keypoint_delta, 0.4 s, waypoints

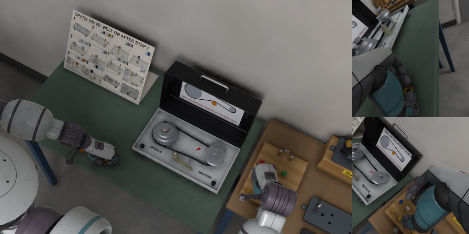R 349 1413 522, 0 100 0, 15 0 99, 34, tips 21 30 153, 34 85 155, 9 85 154. L -218 1731 740, 0 100 0, -100 0 -2, 7, tips 25 -38 133, 27 -75 136, 9 -54 80. Base. Camera 2537, 4 87 49, 100 -5 0

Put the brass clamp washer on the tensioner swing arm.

R500500500499500495501500504t500500500i500500500m500500500 L542455503508501500494501500t500494498i501507497m500499499 B500500500
